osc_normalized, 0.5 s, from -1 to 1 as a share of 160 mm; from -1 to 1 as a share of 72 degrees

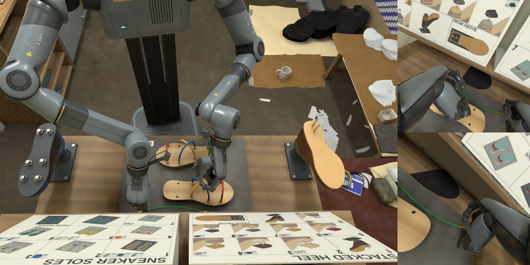R 586 -106 65, -1 -7 -100, 97 -23 1, 6, tips 17 30 108, 25 63 109, 6 43 75, -13 40 66. L 582 82 160, 12 -73 -67, -85 -43 31, 7, tips 17 -30 108, 25 -63 109, 6 -44 75, -13 -41 66. Base. Camera 866 6 998, -47 12 -87, 19 98 3

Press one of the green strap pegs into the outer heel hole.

[0.026, -0.108, -0.093, -0.046, -0.010, 0.008, 0.86, 0.000, 0.000, 0.000, 0.000, 0.000, 0.000, 0.000, 0.000, 0.000, 0.000, 0.000, 0.000, 0.058, -0.079, 0.050, 0.027, 0.006, -0.041, 0.85, 0.000, 0.000, 0.000, 0.000, 0.000, 0.000, 0.000, 0.000, 0.000, 0.000, 0.000, 0.000, 0.000, 0.000, 0.000]
